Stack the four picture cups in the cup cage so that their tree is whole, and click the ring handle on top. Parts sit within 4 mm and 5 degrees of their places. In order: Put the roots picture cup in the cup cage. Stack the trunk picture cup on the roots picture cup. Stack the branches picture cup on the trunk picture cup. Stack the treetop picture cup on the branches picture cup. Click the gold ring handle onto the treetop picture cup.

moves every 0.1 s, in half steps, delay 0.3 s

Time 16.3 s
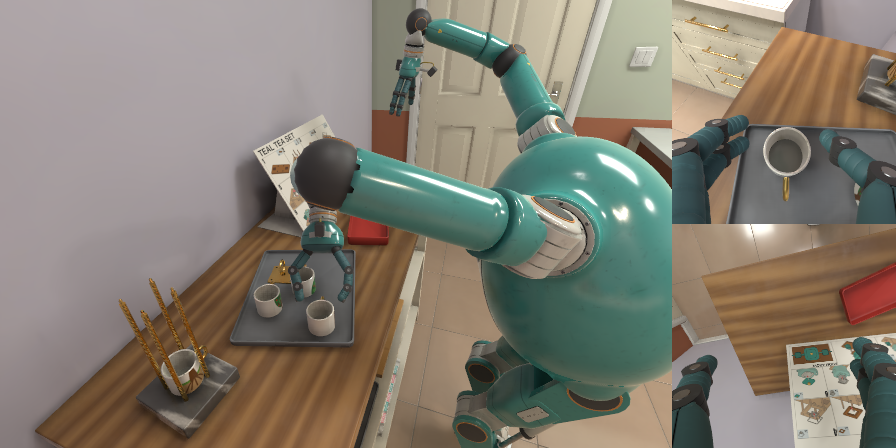C532 R554565535488599507450500413126t500425646i512574647m488574647e629537528 L487619375495568427400500507068t500544646i512458647m488458647e496546352

L500544500t500500499i500501500m500501500
L500536500i500500499m500500499
L500524500t500501500i500499500m500499500
L500514500
hold
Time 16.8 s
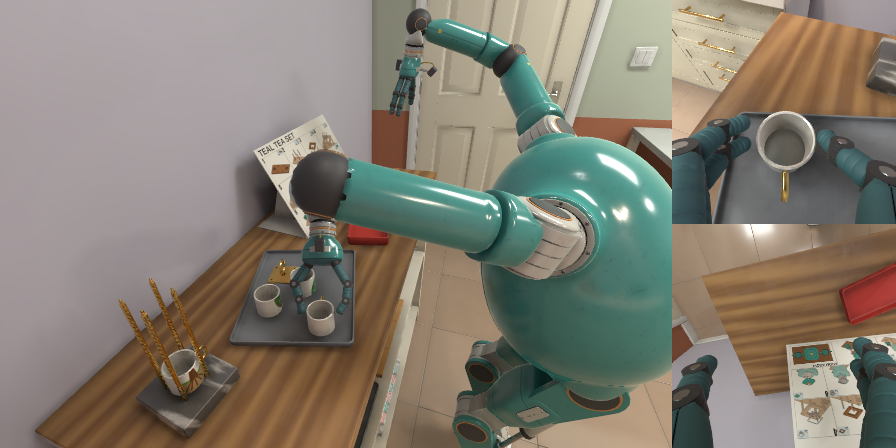C532 R554565535488599507450500413126t500425646i512574647m488574647e629537528 L486631376495568427400500507064t500541645i512460647m488460647e494552356

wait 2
Lt500495500i500505500m500505500
hold
Lt500495500i500505500m500505500
Lt500500499i500505500m500505500
Lt500501500i500505500m500505500
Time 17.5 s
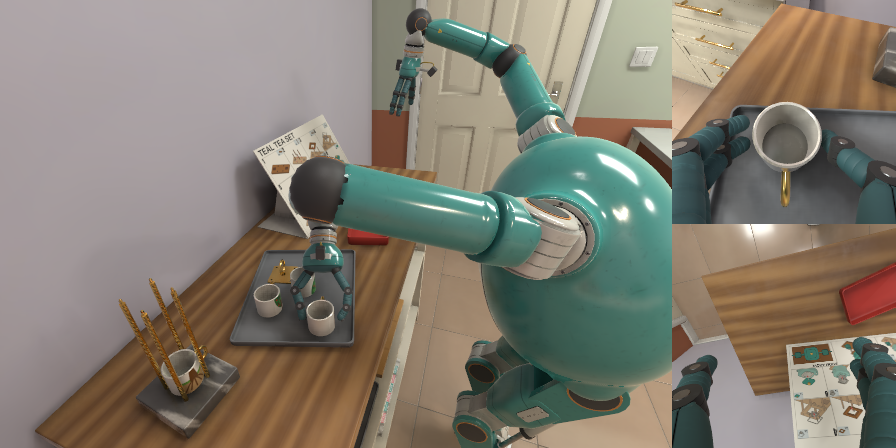C532 R554565535488599507450500413126t500425646i512574647m488574647e629537528 L486633376495568427400500507062t500540646i512461647m488461647e494553356

Li500505500m500505500
Li500505500m500505500
Li500505500m500500499
Lt500499500i500501500m500501500
Lt500495499i500502499m500503499
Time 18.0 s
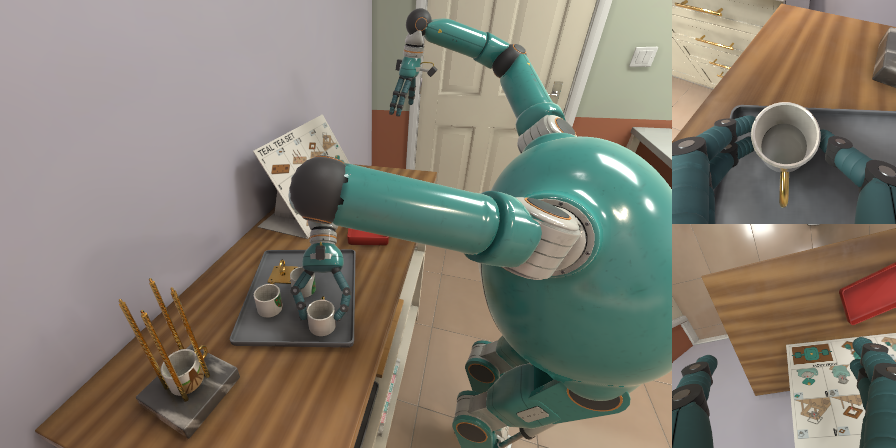C532 R554565535488599507450500413126t500425646i512574647m488574647e629537528 L486633376495568427400500507055t500540646i512467647m488467647e494553356

Lt500491499i500504499m500506499
Lt500490499i500506499m500507499
Lt500491499i500507499
Lt500491499i500508499m500508499
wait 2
L500486500e502488502
L498468500e509476492
L487446495500504500500e510472481
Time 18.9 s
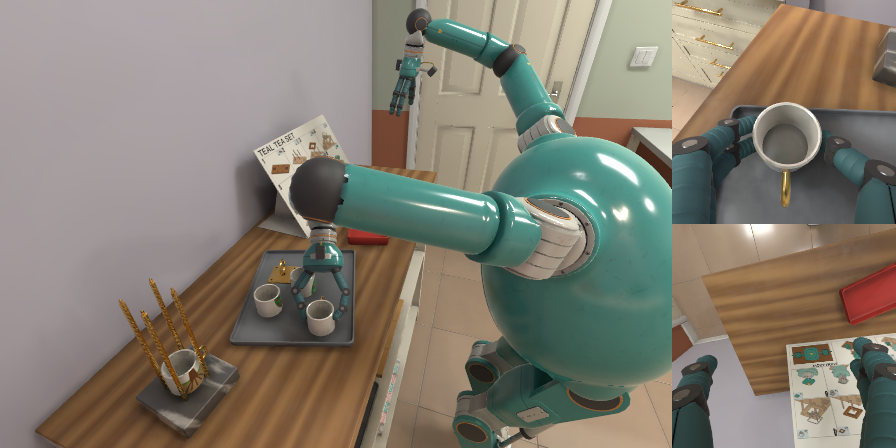C532 R554565535488599507450500413126t500425646i512574647m488574647e629537528 L486633376495568427400500507052t500538645i512469647m488469646e494553356

L474430485500508500500e514466470
L456414477500510500500
L444410469500512500500e524456458
L438410466500514500500e529452461
L438408466500516500500e527460464
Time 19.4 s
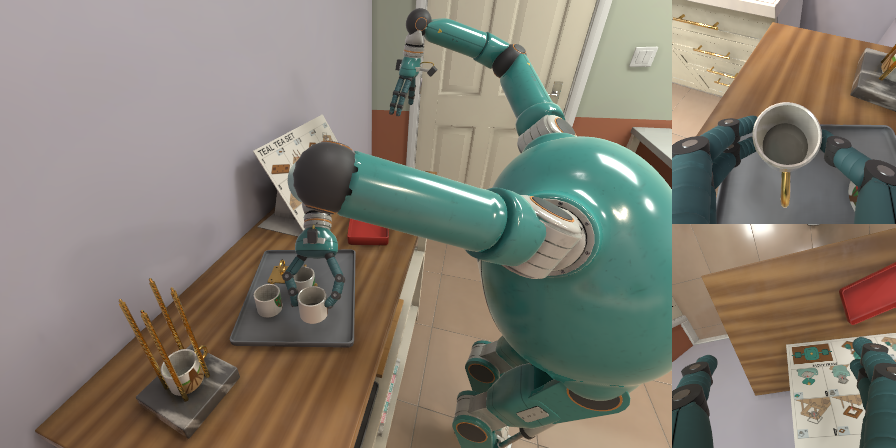C532 R554565535488599507450500413126t500425646i512574647m488574647e629537528 L480617373491569428401500512052t500538645i512469647m488469647e497544349

L437408464498518500500
L437410462498518500500
L436412460500520500500
L436414460500520500500
L436416456498520502500
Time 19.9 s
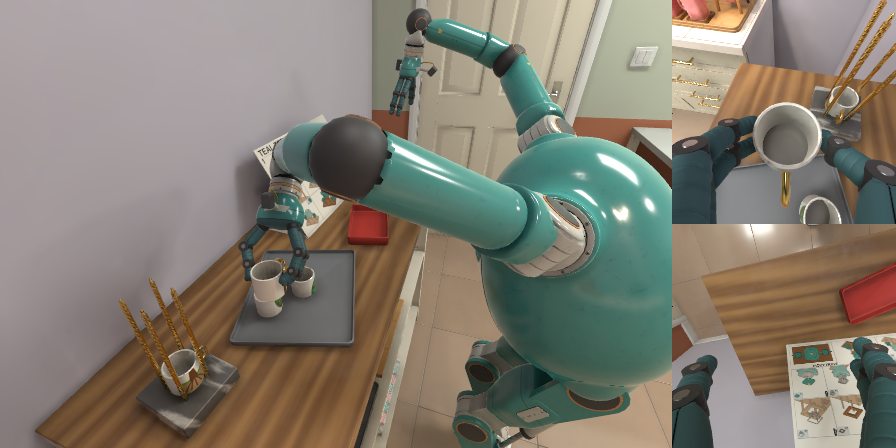C532 R554565535488599507450500413126t500425646i512574647m488574647e629537528 L461589362480569430404500528052t500538645i512469647m488469647e504535338

L435422454498522502500
L431440453498518500500
L426460452500514500500
L425484455
L431502462
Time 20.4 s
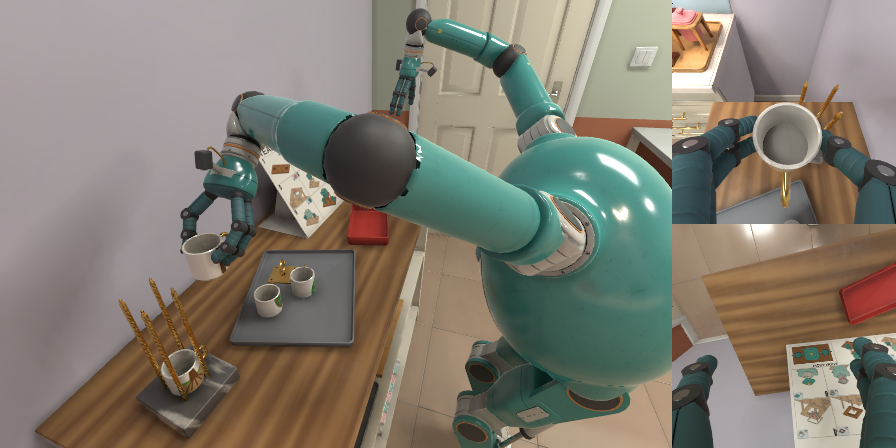C532 R554565535488599507450500413126t500425646i512574647m488574647e629537528 L444570351468569435410500544052t500538645i512469647m488469647e508533330

L448508474
L468508486
L487504495
hold
hold
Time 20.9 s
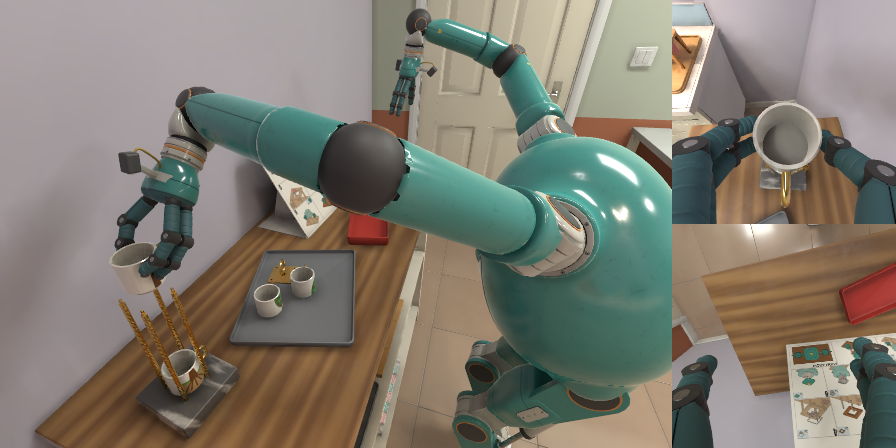C532 R553566535488599507450500413126t500425646i512574647m488574647e629537528 L428569341466569436411500547052t500538645i512469647m488469647e506536332

hold
L502504502500502500500
L502510502
L502518500
L500528500
L500536500
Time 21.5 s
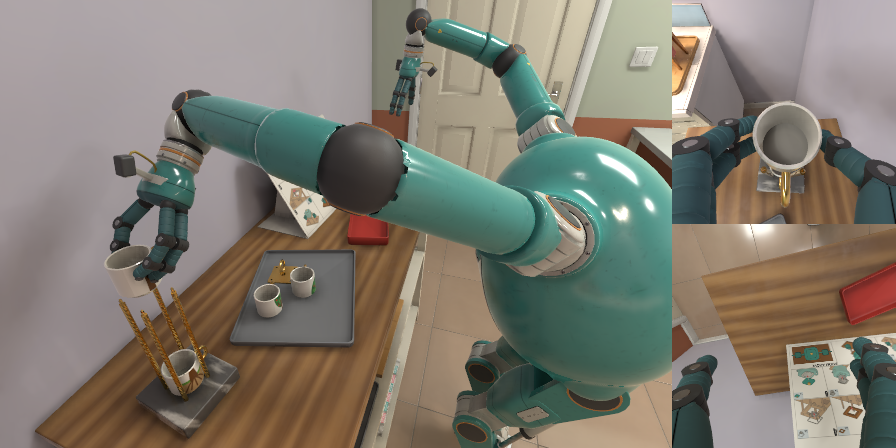C532 R554565535488599507450500413126t500425646i512574647m488574647e629537528 L428570341465569436412500548052t500538645i512469647m488469647e506536331

L500544500
L500560500
L500578500e493518495
L500598500e489522498
L500608502e486528501
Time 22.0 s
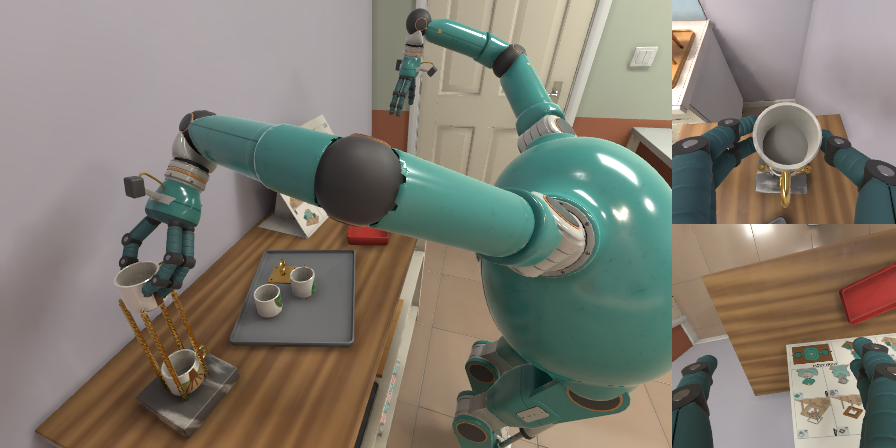C532 R554565535488599507450500413126t500425646i512574647m488574647e629537528 L428580341465569436412500548052t500538645i512469647m488469647e504540329

L502600500e484532501
L502584500e485538497
L500560502
L500540500
L500520502
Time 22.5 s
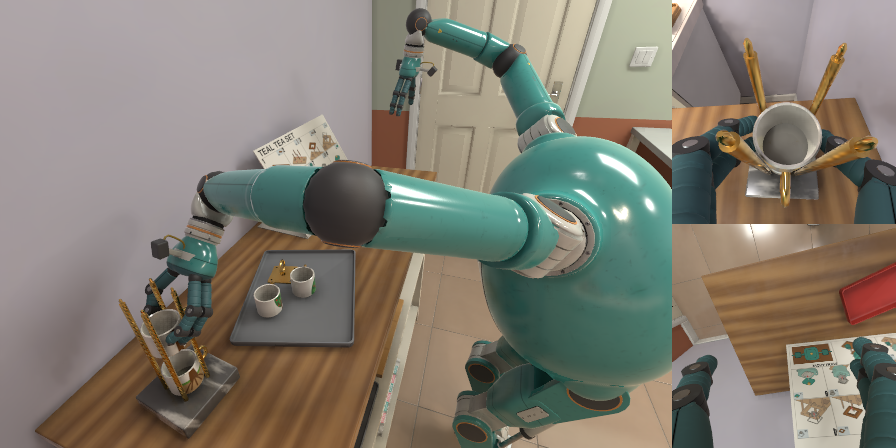C532 R553566535488599507450500413126t500425646i512574647m488574647e629537528 L428608342465568436412500547052t500538645i512469647m488469647e500548330

L500510500
hold
L500502500
hold
hold
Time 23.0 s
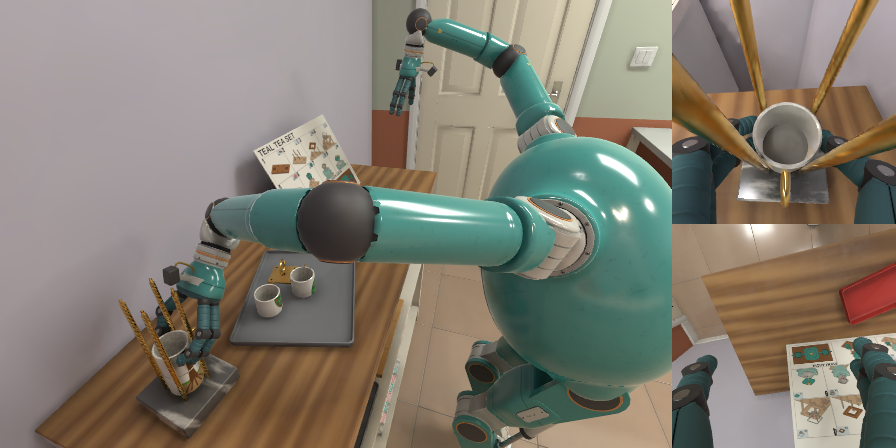C532 R554565535488599507450500413126t500425646i512574647m488574647e629537528 L428614342465569436412500547052t500538645i512469647m488469646e499550330

Lt500495499i500504499m500504499
Lt500499500i500501500m500501500
Lt500502500i500498500m500498500
Lt500503500i500497500m500497500
Lt500504500i500496500m500496500
Lt500506500i500490500m500491500
Lt500503500
Lt500501500
Lt500499500
Li500499500
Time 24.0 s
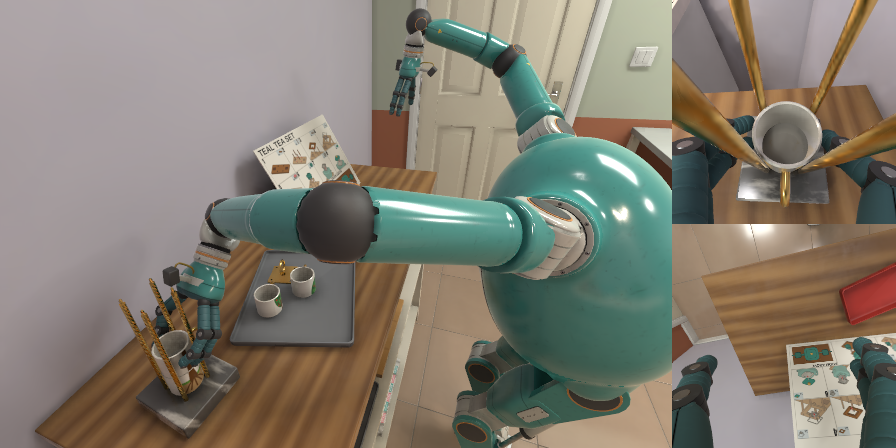C532 R554565535488599507450500413126t500425646i512574647m488574647e629537528 L428615342465569436412500548067t500544646i512460647m488461647e499550330

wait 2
L506490511
L514480528
L525462550
L534452566
L541468577500490500500
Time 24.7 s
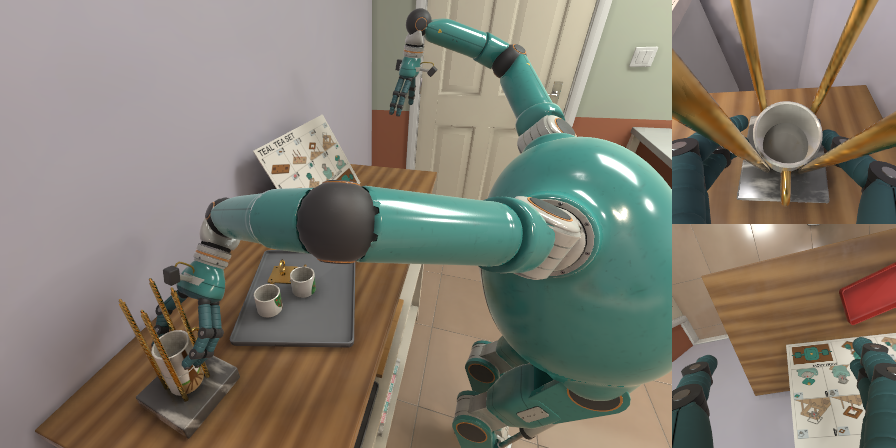C532 R553565535488599507450500413126t500425646i512574647m488574647e629537528 L429613343465569436412500547068t500544646i512458647m488458647e499549331

L542494583500478500500
L544514591500472500500
L549526596498470500500e484512597
L553532597498470498500e489516603
L554538593500468498500e495518603
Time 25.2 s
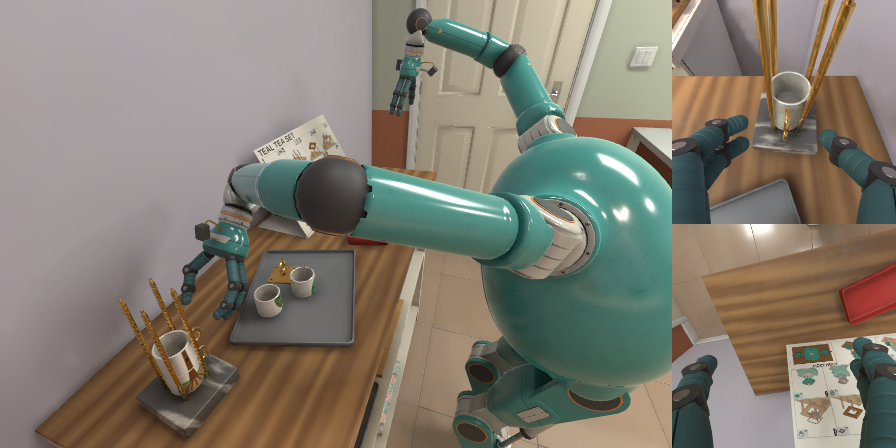C532 R554565535488599507450500413126t500425646i512574647m488574647e629537528 L439606363472569433408499538068t500544646i512458647m488458647e496547346

L547540578500470500500e501522590
L537540560500476500500
L522528534500486500500
L509514514500494500500
hold
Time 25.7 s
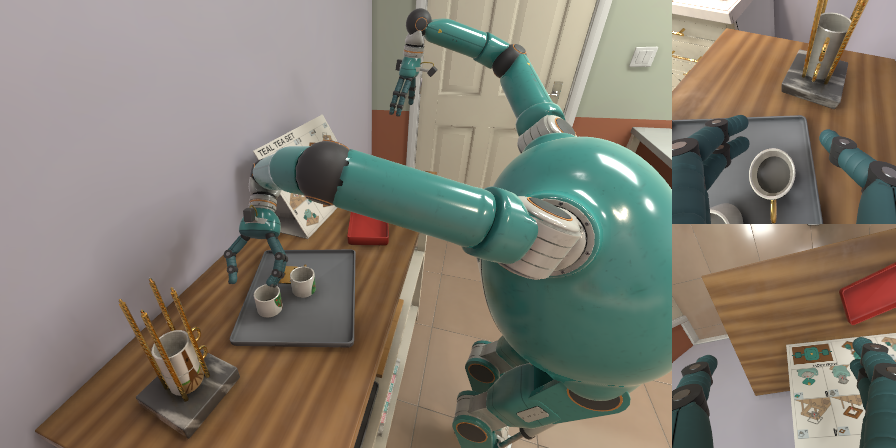C532 R554566536488599507450500413126t500425646i512574647m488574647e629537528 L455617389494568427400500509068t500544646i512458647m488458647e495553371

hold
hold
L500514500t500498500i500501500m500502500
L500528500t500494500i500504500m500504500
L500540500t500498500i500501500m500501500
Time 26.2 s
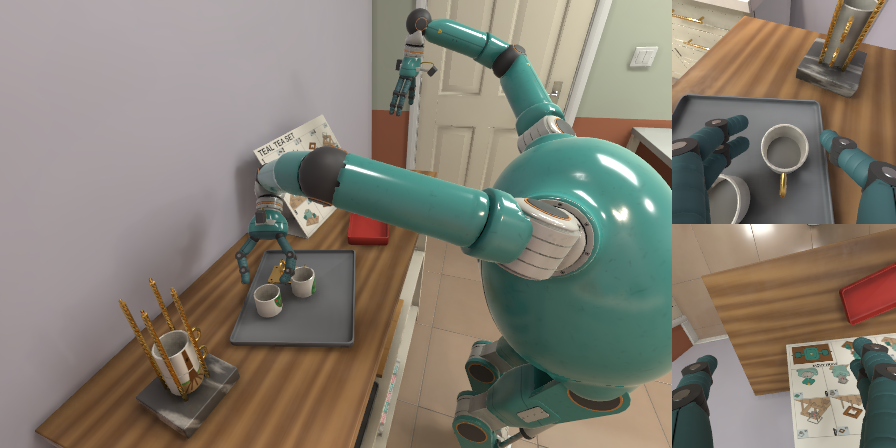C532 R554565535488599507450500413126t500425646i512574647m488574647e629537528 L456619391496568427400500506068t500544646i512458647m488458647e495555373

L500546498i500501500
L500544498
L500536500
L500522500
L502516502
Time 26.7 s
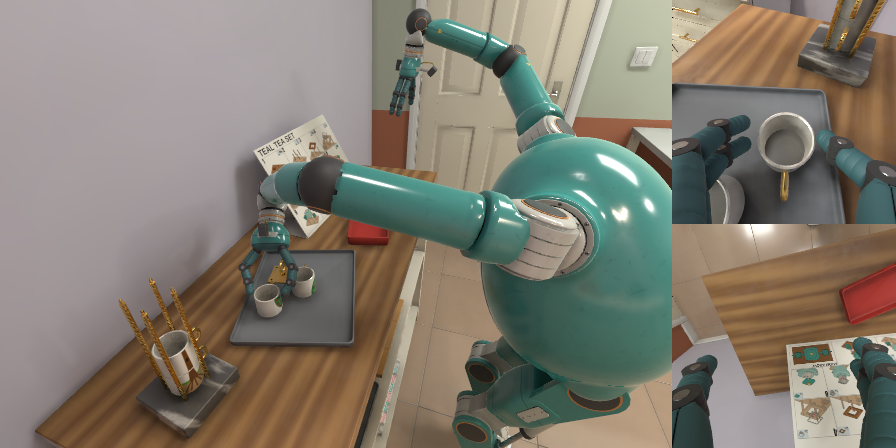C532 R554565535488599507450500413126t500425646i512574647m488574647e629537528 L456631390496568427400500506064t500541646i512460647m488460647e494561374

L503514503
L503510505500500502500
hold
Lm500498500
Lt500496500i500504500m500504500
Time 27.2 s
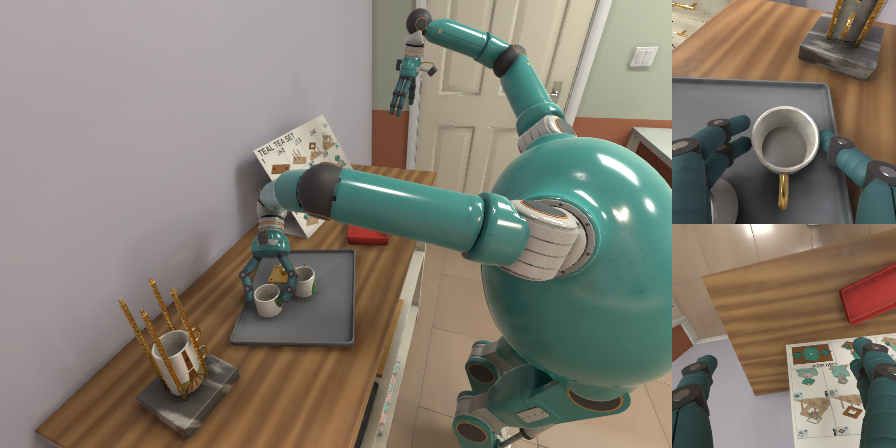C532 R554565535488599507450500413126t500425646i512574647m488574647e629537528 L456632390497569428400502506064t500541646i512460647m488461647e493562374

Lt500495500i500505500m500505500
Lt500495500i500505500m500505500
Lt500500499i500505500m500505500
Lt500501500i500505500m500505500
Li500505500m500500501
Li500506500m500499500
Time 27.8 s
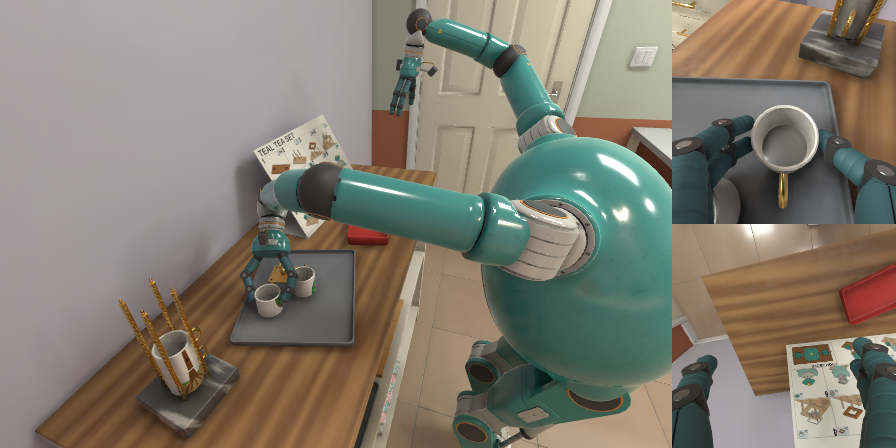C532 R554565535488599507450500413126t500425646i512574647m488574647e629537528 L456632390497569428400502507055t500538646i512465647m488466647e493562374

Li500506500
Lt500498499i500502499m500502499
Lt500494499i500503499m500505499
Lt500490499i500505499m500507499
Lt500490499i500506499
